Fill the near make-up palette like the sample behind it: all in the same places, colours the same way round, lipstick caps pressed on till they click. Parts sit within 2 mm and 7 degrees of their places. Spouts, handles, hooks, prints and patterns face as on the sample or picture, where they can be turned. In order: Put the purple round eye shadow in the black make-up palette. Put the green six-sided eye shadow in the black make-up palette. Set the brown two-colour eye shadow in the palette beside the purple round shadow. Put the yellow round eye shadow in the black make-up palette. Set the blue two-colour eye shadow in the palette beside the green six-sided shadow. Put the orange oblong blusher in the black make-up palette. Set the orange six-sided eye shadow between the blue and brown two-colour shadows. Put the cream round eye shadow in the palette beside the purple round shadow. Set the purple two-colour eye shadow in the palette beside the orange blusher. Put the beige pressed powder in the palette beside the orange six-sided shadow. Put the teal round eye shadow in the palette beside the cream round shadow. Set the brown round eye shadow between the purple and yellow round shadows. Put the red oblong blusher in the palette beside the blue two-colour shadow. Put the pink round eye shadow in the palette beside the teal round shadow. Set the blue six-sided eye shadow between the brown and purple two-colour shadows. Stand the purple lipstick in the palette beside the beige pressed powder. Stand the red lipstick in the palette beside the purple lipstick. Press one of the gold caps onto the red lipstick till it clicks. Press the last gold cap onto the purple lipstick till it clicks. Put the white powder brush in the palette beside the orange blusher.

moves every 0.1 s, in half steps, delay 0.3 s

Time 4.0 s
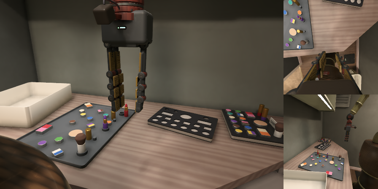C518 R488534337501600499595499468037e466377286

R387550551502498503500
R387552551502498503500
R388552553502496503500
R387552551502496503500
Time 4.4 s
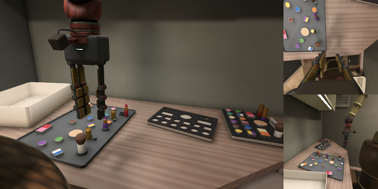C518 R464545348501600499595498470037e458383300

R388554553
R391556550502498503500
R402554545
R415548539502498503500
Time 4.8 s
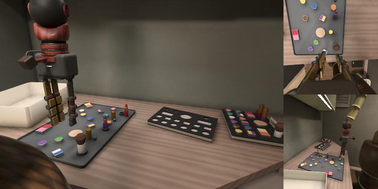C518 R440556359501600499596498472037e445392314

R434542528502498503500
R453534520502498503500
R474526511
R488516508
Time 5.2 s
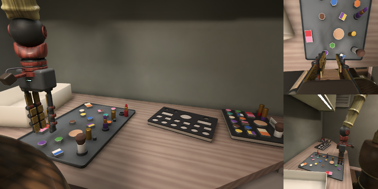C518 R422567367501600499596499474037e434403324

R497506502
hold
hold
hold
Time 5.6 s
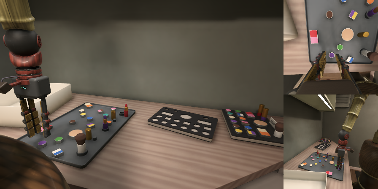C518 R418572369500600500597500474037e431407327

hold
R502496496
R502494496
hold
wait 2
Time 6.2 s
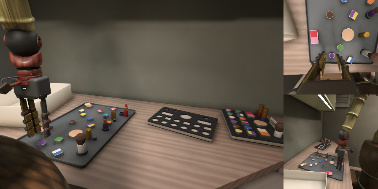C518 R418571369500600500597500474037e431406327

R505500489
R506504484
R507506485
R503506493500500500500
R502512496
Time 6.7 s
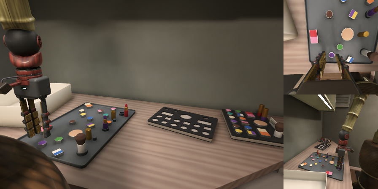C518 R419572367500600500597500474037e431406327

R501518497
R501524497
R501522497500500500480
R501514497
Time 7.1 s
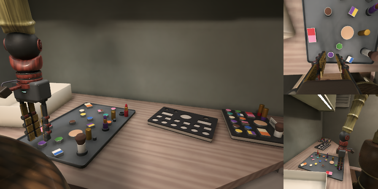C518 R419575367500600500597500474037e431409329

R501504497
hold
hold
hold
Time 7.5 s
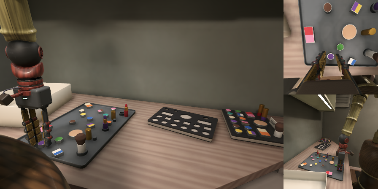C518 R419579367500600499597500474037e430412331

hold
hold
hold
R502498499500500500492
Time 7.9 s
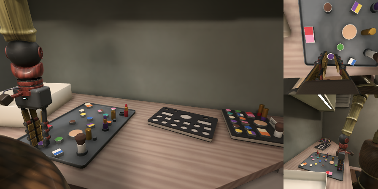C518 R419579367500600500597500474024e430412331

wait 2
R503484498
R512470499
R532458505
R556454508
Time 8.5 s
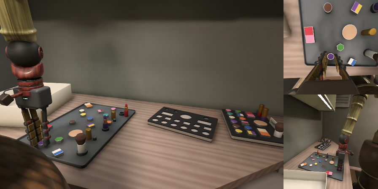C518 R419579367500600499597500474024e431411330

R583454515
R603460519
R616466524
R623470527
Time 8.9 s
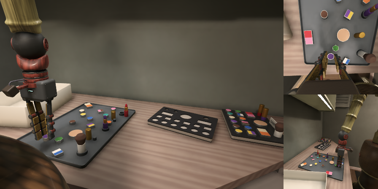C518 R427571368500600500597500474024e439405327

R627474526
R629478525
R630480527
R630482530
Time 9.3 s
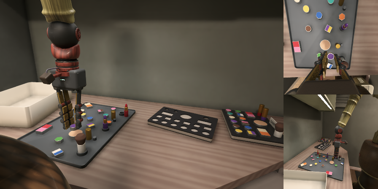C518 R451564374499600499597501474024e455402326

R631488529
R630492527
R630494527
R630496527
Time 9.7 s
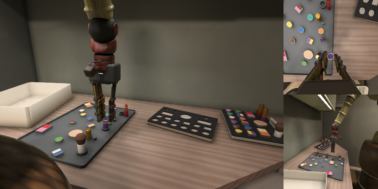C518 R477561381499600499597501474024e470403327

R632500526
R631502529
R630510527
R627514526
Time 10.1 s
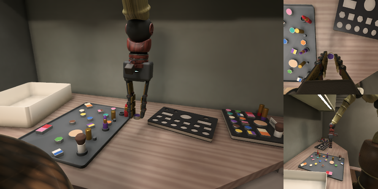C518 R504561387499600499597501474024e484408328

R615522523
R598526520
R571532515
R547532512
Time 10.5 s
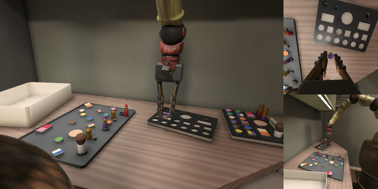C518 R530563394499600499597501474024e498418331

R522528504
R508518502
R500508500
hold
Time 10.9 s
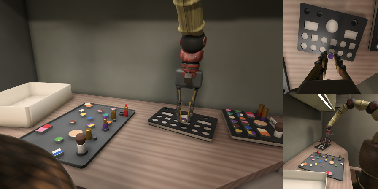C518 R544570397499600499597501474024e505427333

hold
hold
hold
hold
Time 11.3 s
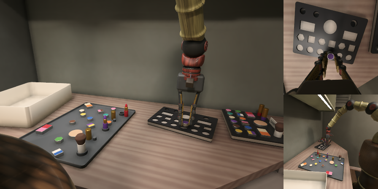C518 R545572397500600500597500474024e505428334

R496496498
hold
R496496498
hold
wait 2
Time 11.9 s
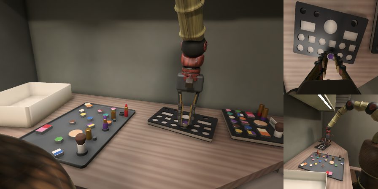C518 R544572397500600500597500474024e505428334

R498500501
R497504502
R496508501
R497510499
R498508497
R499504498
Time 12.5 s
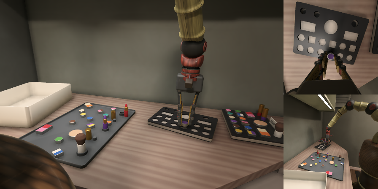C518 R544573398500600500597500474024e505429334

R499502498
R499502498
R499502498
hold
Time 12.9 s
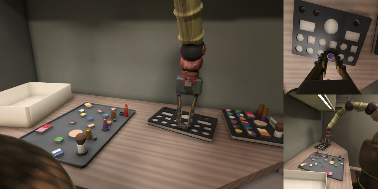C518 R544575398500600500597500474024e505430335

hold
R499498498500500500510
R499498498500500500505
hold
hold
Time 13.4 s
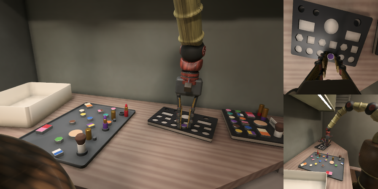C518 R544576398500600500597500474024e506431335

hold
hold
hold
hold
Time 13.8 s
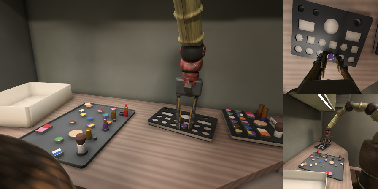C518 R544576398499600500597500474034e506431335

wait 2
R496482498
R489470495502500499500
R467462491
R438466484500500500507
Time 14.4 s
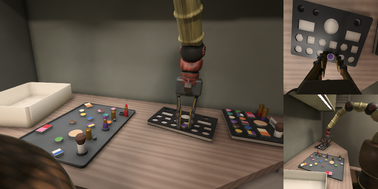C518 R544576398499600500597500474029e505430335

R410468482
R393472479500498500500
R379476476
R373478474
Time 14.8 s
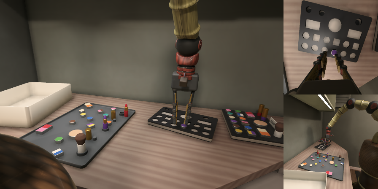C518 R536569396500600500597500474029e498421333

R371482472
R371484472
R371488472499498503500
R370490470
